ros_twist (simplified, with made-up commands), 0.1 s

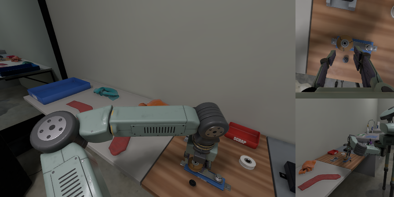R 603 -92 83, 25 -5 -97, -23 -97 -1, 52. Base. Camera 245 18 523, 87 18 -46, 20 -98 0

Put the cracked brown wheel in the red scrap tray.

twist: {linear: {x: 0.068, y: -0.015, z: -0.058}, angular: {x: -0.11, y: -0.30, z: 0.01}}
gripper: {position: 0.074}
cmd_vel: {linear: {x: 0.000, y: 0.000}, angular: {z: 0.00}}
